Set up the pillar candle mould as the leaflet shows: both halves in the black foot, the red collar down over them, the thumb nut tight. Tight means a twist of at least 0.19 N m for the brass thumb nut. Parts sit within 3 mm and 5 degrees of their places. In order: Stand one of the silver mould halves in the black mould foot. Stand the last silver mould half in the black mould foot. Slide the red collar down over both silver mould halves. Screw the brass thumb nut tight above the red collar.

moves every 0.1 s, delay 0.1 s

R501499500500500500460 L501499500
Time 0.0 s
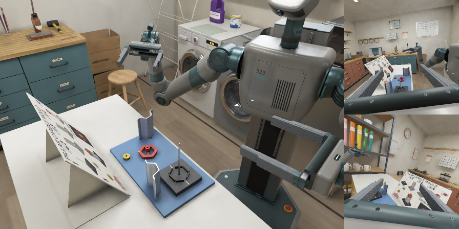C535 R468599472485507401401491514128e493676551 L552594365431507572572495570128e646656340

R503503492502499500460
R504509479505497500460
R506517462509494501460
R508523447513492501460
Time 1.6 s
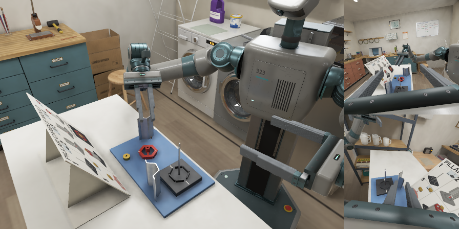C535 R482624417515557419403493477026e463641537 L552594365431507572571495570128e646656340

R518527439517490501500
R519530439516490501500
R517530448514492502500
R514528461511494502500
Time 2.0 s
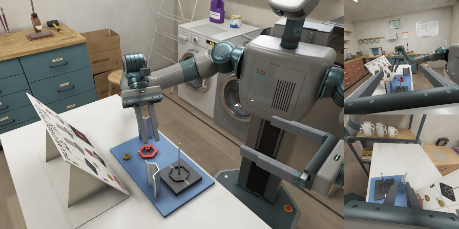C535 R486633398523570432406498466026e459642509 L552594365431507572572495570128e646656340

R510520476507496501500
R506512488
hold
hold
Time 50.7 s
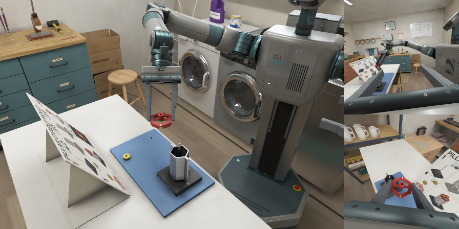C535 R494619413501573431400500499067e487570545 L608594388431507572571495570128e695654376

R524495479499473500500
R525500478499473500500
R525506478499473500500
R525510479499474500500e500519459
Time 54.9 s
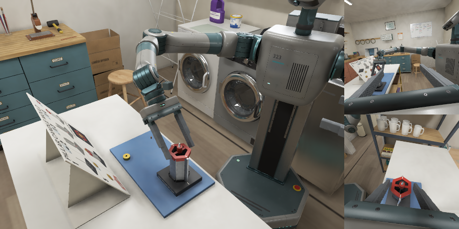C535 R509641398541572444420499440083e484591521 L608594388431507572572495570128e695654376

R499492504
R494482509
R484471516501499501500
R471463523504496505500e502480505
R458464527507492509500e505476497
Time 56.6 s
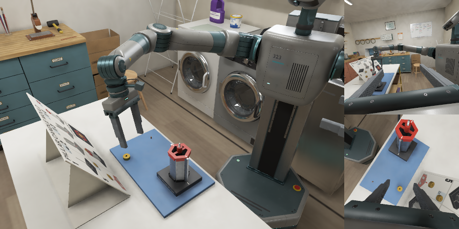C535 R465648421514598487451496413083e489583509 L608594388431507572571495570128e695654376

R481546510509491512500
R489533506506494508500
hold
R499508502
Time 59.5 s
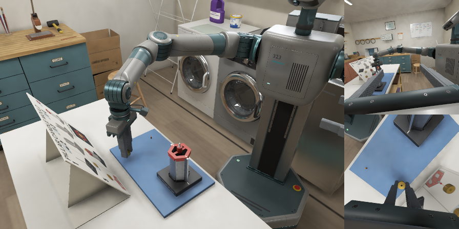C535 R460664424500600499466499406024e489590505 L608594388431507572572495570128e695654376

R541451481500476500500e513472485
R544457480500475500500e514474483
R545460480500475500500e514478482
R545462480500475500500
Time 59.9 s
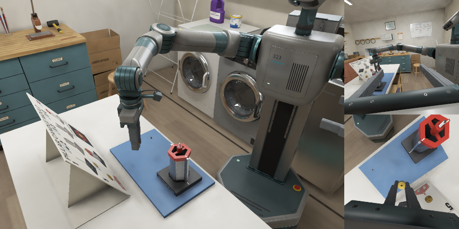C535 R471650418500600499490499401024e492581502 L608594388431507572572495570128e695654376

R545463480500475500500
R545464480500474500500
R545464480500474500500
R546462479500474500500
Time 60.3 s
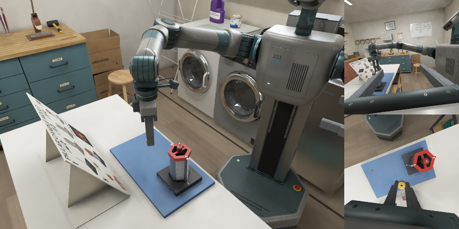C535 R485639411500600499517499401024e496575497 L608594388431507572572495570128e695654376

R547462478500475500500
R550466477500476500500
R550473477500478500500
R540489482500483500500
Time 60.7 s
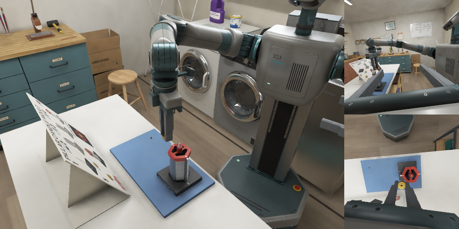C535 R499628404500600499542499409024e502570490 L608594388431507572572495570128e695654376

R527504489e511501484
R513510496500495499500
hold
R501503501
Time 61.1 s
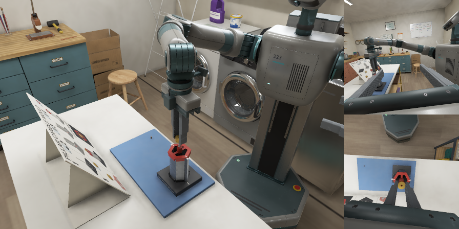C535 R507628399500600500552500415024e506569485 L608594388431507572572495570128e695654376

hold
hold
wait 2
R500501502
R500503503
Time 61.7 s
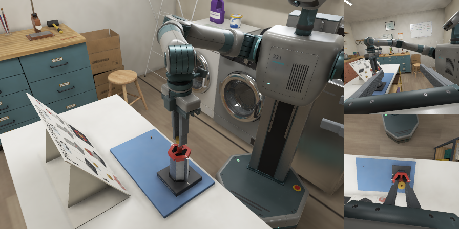C535 R508629399501600500553499415024e506569485 L608594388431507572572495570128e695654376

R501505503
R500506502
R500506502
R500506502
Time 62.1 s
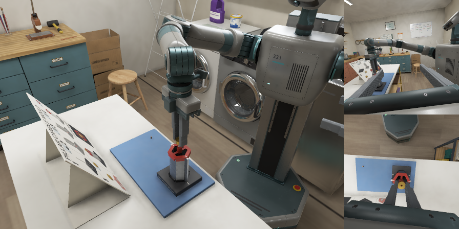C535 R508630400501600500553499415024e505570485 L608594388431507572572495570128e695654376

R500506502
R500506502
R500507501
R500506501
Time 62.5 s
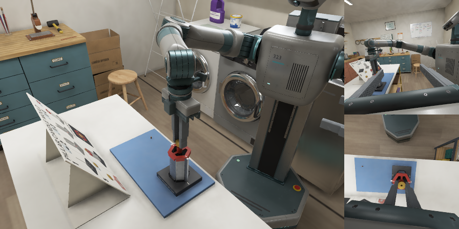C535 R508633400501600500553499415024e505571486 L608594388431507572572495570128e695654376

hold
R501502501
R501499501
hold
hold
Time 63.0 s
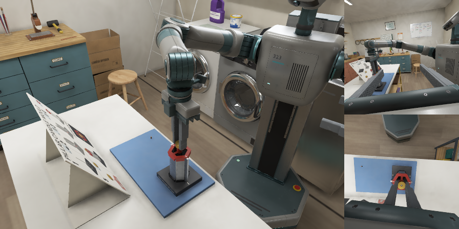C535 R508634400500600500553500415024e505571485 L608594388431507572572495570128e695654376

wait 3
R501499501500523500500
R501499501500545500500
R501499501500565500500
R501499501500573500500e506491497
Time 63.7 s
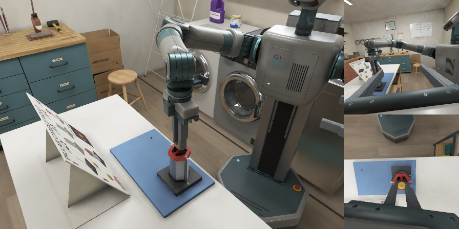C535 R508634400500600500538500407024e505571485 L608594388431507572572495570128e695654376

R501499501500576500500
R501499502500576500500
R501499502500577500500
R501499502500577500500
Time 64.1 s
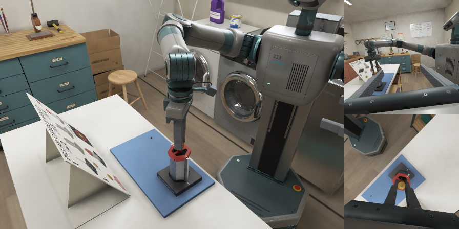C535 R508634400500600500462500407024e506568486 L608594388431507572572495570128e695654376

R501499502500577500500e509488495
R501499502500577500500
R501499502500578500500
R501499502500578500500
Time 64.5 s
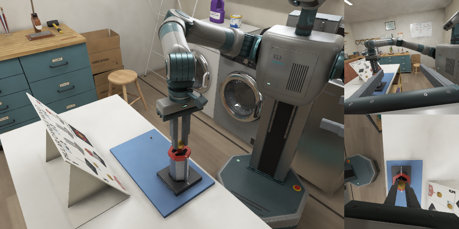C535 R507634399500600500407500464024e508564486 L608594388431507572572495570128e695654376

R501499502501578500500
R501499503501577500500e512488494
R501499503501577500500
R502499502500577500500
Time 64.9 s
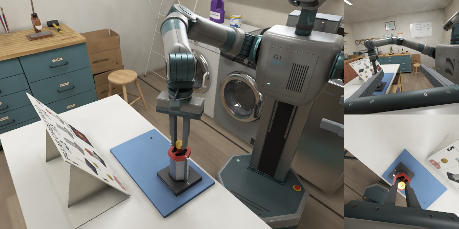C535 R507634399500600500410500543024e510560485 L608594388431507572572495570128e695654376

R502499502500577500500
R502499502500578500500
R502499502500578499500e514488493
R502499502500578499500
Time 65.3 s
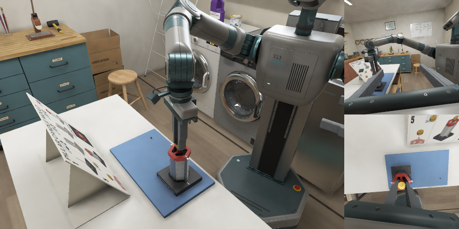C535 R507634400500600500469500595024e514556484 L608594388431507572572495570128e695654376

R502499502500577499500
R502499502500577499500
R502499502500577500500
R502499502500574499500
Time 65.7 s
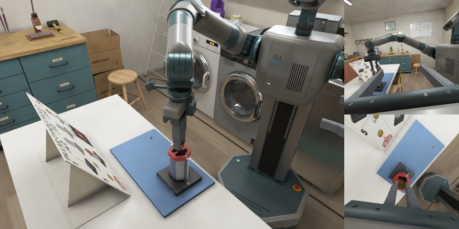C535 R507634400500600500548500588024e518551484 L608594388431507572572495570128e695654376

R502499501500555500500
hold
hold
R502499501500505499500
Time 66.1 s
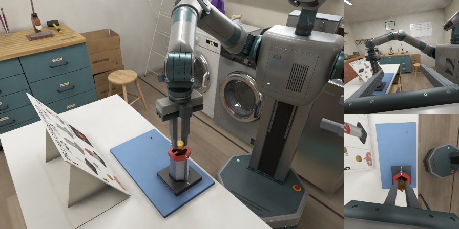C535 R507634400500600500591500541024e522547483 L608594388431507572572495570128e695654376

hold
hold
R502499501500478499512e485518500
R502499501500456499500e472532503
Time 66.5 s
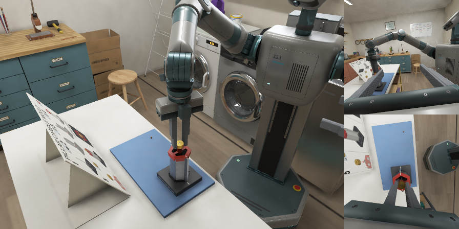C535 R507634400501600500593500536024e522547482 L608594388431507572572495570128e695654376

R502499501500437499500
R502499501500429499500
R502499502500426499500
R500499502500425499500
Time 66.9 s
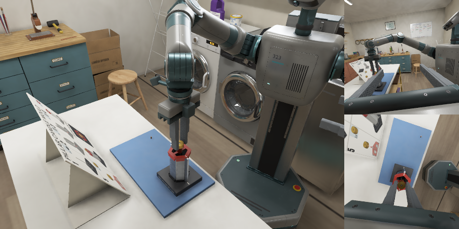C535 R508634400501600501563499578037e515554484 L608594388431507572571495570128e695654376

R499499502499425499500
R499500502499425499500
R499500502499425500500
R500499502499426500500
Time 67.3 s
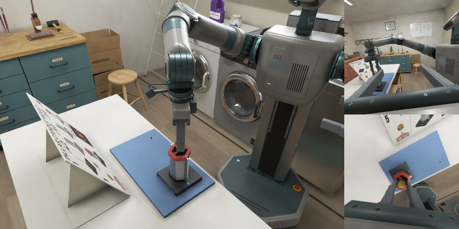C535 R508634400501600501489499599036e511560485 L608594388431507572571495570128e695654376

R500499502500426500500
R500499501500426500500
R500499501500425500500
R499499501499425500500
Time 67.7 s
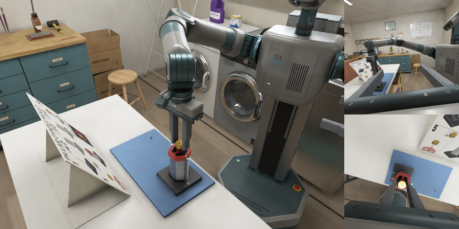C535 R508634400500600501422499563036e508564485 L608594388431507572572495570128e695654376

R499499502499425500500e495512499
R500500502500426499500
R500499502500426499500
R500499501500426500500e499508497
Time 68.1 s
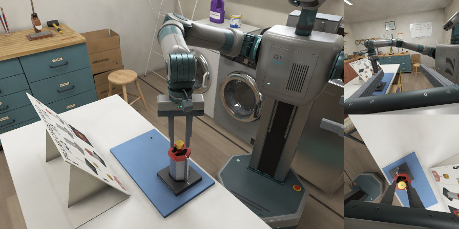C535 R508634400500600501401500489036e506568485 L608594388431507572572495570128e695654376

R500499501500426500500
R500499501499425500500
R500499502500425500500e498510498
R500500502500425500500
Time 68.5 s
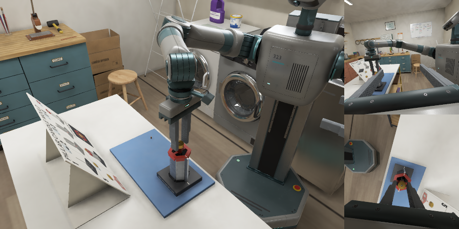C535 R508634400500600500437500422036e505570485 L608594388431507572572495570128e695654376

R500499502500426500500
R500500501500426500500
R500499501500426499500e500508496
R500499502500425500500
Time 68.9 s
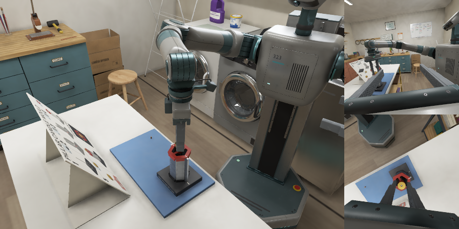C535 R508634400500600500511500401036e504573485 L608594388431507572572495570128e695654376

R500499502500425500500
R500499502500429500500
R500499501500447500500
R500499501
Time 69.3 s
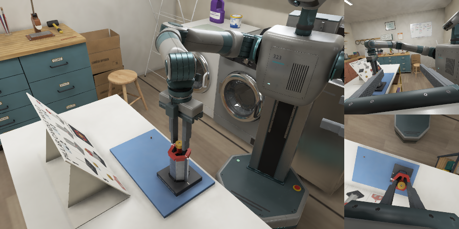C535 R508634400500600500578500437036e503575485 L608594388431507572572495570128e695654376

hold
hold
hold
hold
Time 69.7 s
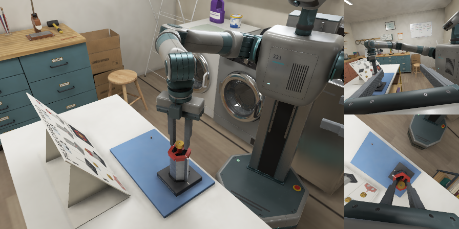C535 R508634400500600500592500460036e503576485 L608594388431507572572495570128e695654376

R500500502500522500464
R500500502500543500500
R501499501500562499500
R501499502500570500500e504493498
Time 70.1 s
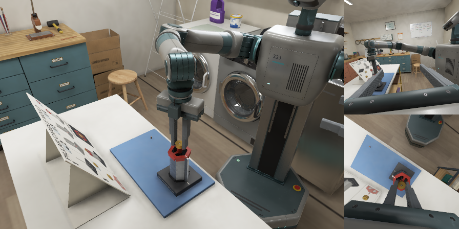C535 R507634400500600500584500446026e503576485 L608594388431507572572495570128e695654376

R501499502499573500500
R501499502499574500500
R501499502499575500500
R500499502500575500500e505492498
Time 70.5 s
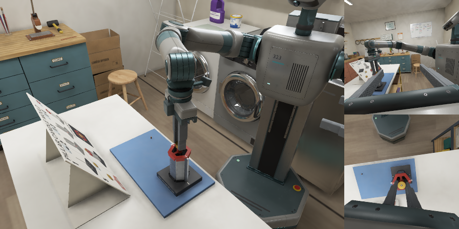C535 R507634400500600500525500403026e504573485 L608594388431507572572495570128e695654376

R500499502500575500500
R500499502500574500500
R501499502500574500500
R501499502500575500500e506492497
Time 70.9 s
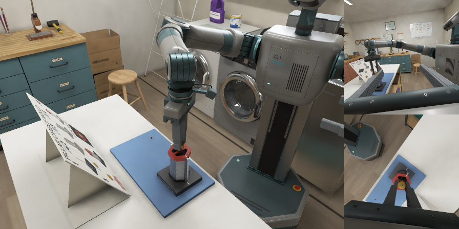C535 R507634400499600500450500414026e505570485 L608594388431507572572495570128e695654376

R501499502500575500500
R501499502500575500500
R501499502500575500500e508489497
R501499502500574500500
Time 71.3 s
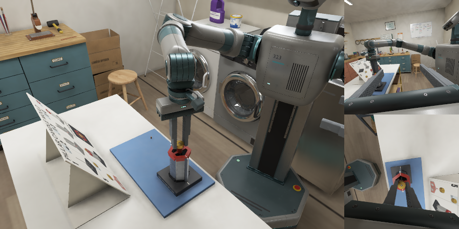C535 R507634400500600500403500475026e506567485 L608594388431507572572495570128e695654376

R501500502500574500500
R501500502500574500500
R501500502500575500500
R501500502500575500500
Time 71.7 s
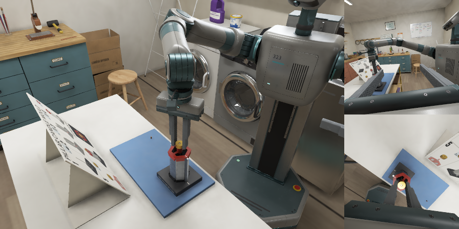C535 R507634400500600500414500550026e508564485 L608594388431507572572495570128e695654376

R501500502501575500500e511488496
R501500502501575500500
R501500502501574500500
R501500502501574500500
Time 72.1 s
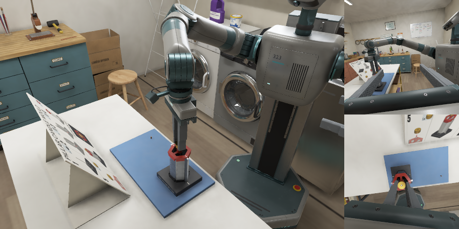C535 R507634400500600500475500597026e511560485 L608594388431507572572495570128e695654376

R501500502501574500500
R501500502501575500500
R501500502501575500500
R501500502501571500500
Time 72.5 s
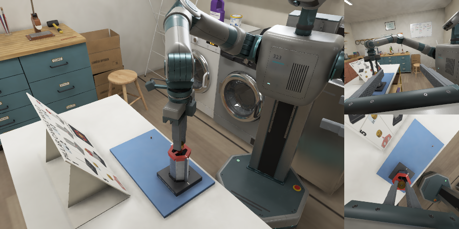C535 R507634400501600500550499586026e514555485 L608594388431507572572495570128e695654376

R501499502500553500500
hold
R501499502500514500500
hold
